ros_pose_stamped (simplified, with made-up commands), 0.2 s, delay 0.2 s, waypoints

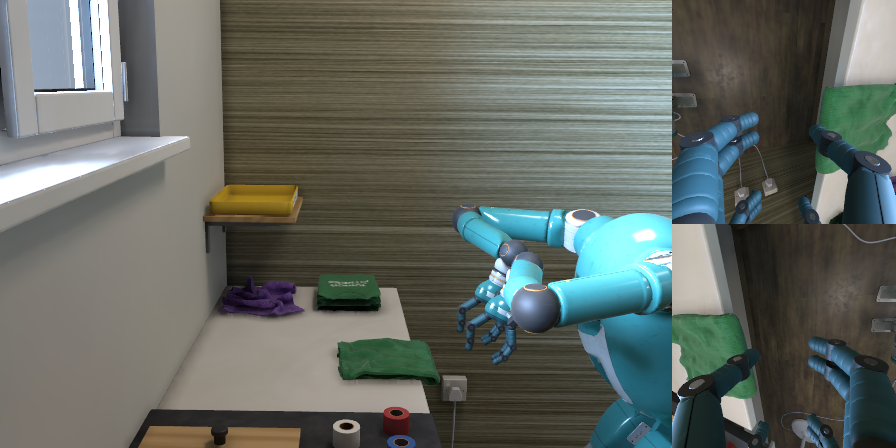R 407 -71 63, 39 0 -92, -92 1 -39, 54, tips 0 -36 145, 12 35 147, -12 35 147. L 409 51 64, 39 -1 -92, 92 -2 39, 56, tips 0 37 145, 12 -36 147, -12 -36 147. Base. Camera 778 1555 702, 0 -98 -21, -100 0 1
right_pose: {position: {x: 0.4073, y: -0.0710, z: 0.0631}, orientation: {x: -0.688, y: 0.698, z: -0.140, w: 0.141}}
right_gripper: {position: 0.0540}
right_thumb: {thumb_x: 0.0000, thumb_y: -0.0361, thumb_z: 0.1454}
right_index: {index_x: 0.0115, index_y: 0.0350, index_z: 0.1466}
right_middle: {middle_x: -0.0115, middle_y: 0.0351, middle_z: 0.1465}
left_pose: {position: {x: 0.4091, y: 0.0511, z: 0.0636}, orientation: {x: 0.700, y: 0.686, z: 0.139, w: 0.144}}
left_gripper: {position: 0.0555}
left_thumb: {thumb_x: 0.0000, thumb_y: 0.0369, thumb_z: 0.1453}
left_index: {index_x: 0.0115, index_y: -0.0357, index_z: 0.1468}
left_middle: {middle_x: -0.0115, middle_y: -0.0357, middle_z: 0.1468}
base: {forward: 0.0000, left: 0.0000, turn_left: 0.000}

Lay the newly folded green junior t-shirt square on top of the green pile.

right_pose: {position: {x: 0.4259, y: -0.0673, z: 0.0516}, orientation: {x: -0.679, y: 0.678, z: -0.197, w: 0.202}}
right_gripper: {position: 0.0538}
right_thumb: {thumb_x: 0.0000, thumb_y: -0.0364, thumb_z: 0.1455}
right_index: {index_x: 0.0115, index_y: 0.0352, index_z: 0.1467}
right_middle: {middle_x: -0.0115, middle_y: 0.0354, middle_z: 0.1466}
left_pose: {position: {x: 0.4261, y: 0.0562, z: 0.0516}, orientation: {x: 0.678, y: 0.678, z: 0.197, w: 0.204}}
left_gripper: {position: 0.0554}
left_thumb: {thumb_x: 0.0000, thumb_y: 0.0372, thumb_z: 0.1455}
left_index: {index_x: 0.0115, index_y: -0.0361, index_z: 0.1468}
left_middle: {middle_x: -0.0115, middle_y: -0.0360, middle_z: 0.1468}
base: {forward: -0.0006, left: 0.0001, turn_left: 0.000}
